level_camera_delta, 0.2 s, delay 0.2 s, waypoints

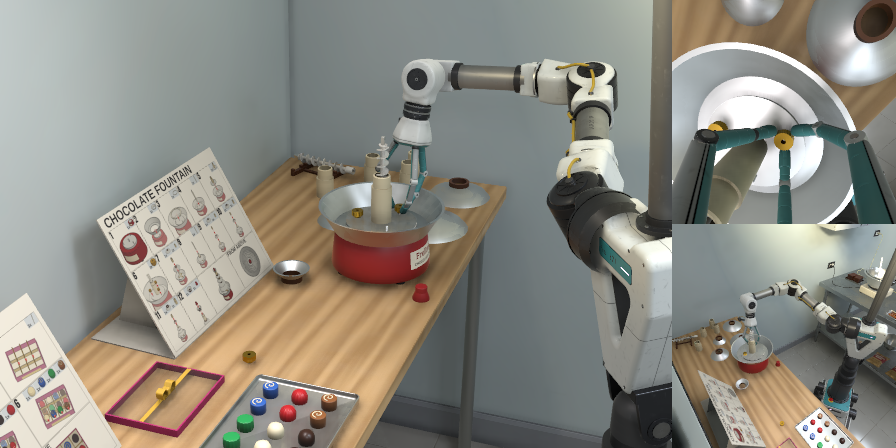R 144 951 2176, -15 98 -13, 94 10 -31, 24, tips 0 -17 198, 15 8 199, -18 11 199. Base. Camera 1078, 0 42 91, 100 0 0

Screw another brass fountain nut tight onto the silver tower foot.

R498500499500432500499t500500500i499499500m500500500 B500500500
